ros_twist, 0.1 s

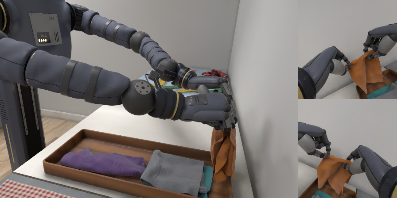R 809 -124 173, 47 47 -75, 78 16 60, 0, tips 17 41 123, 16 57 124, 6 45 63, -10 43 56, -22 42 51. L 795 -38 173, 59 -32 -74, -80 -5 -60, 0, tips 15 -42 123, 16 -57 124, 6 -45 63, -10 -43 56, -22 -42 51. Base. Camera 832 -617 401, -39 86 -34, 90 43 4

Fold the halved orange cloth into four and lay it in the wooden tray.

right_twist: {linear: {x: 0.008, y: -0.029, z: -0.029}, angular: {x: 0.00, y: 0.00, z: 0.00}}
right_gripper: {position: 0.000}
right_thumb: {thumb_x: 0.000, thumb_y: 0.000, thumb_z: 0.000}
right_index: {index_x: 0.000, index_y: 0.000, index_z: 0.000}
right_middle: {middle_x: 0.000, middle_y: 0.000, middle_z: 0.000}
right_ring: {ring_x: 0.000, ring_y: 0.000, ring_z: 0.000}
right_little: {little_x: 0.000, little_y: 0.000, little_z: 0.000}
left_twist: {linear: {x: 0.004, y: -0.033, z: -0.024}, angular: {x: 0.00, y: 0.00, z: 0.00}}
left_gripper: {position: 0.000}
left_thumb: {thumb_x: 0.000, thumb_y: 0.000, thumb_z: 0.000}
left_index: {index_x: 0.000, index_y: 0.000, index_z: 0.000}
left_middle: {middle_x: 0.000, middle_y: 0.000, middle_z: 0.000}
left_ring: {ring_x: 0.000, ring_y: 0.000, ring_z: 0.000}
left_little: {little_x: 0.000, little_y: 0.000, little_z: 0.000}
cmd_vel: {linear: {x: 0.000, y: 0.000}, angular: {z: 0.00}}
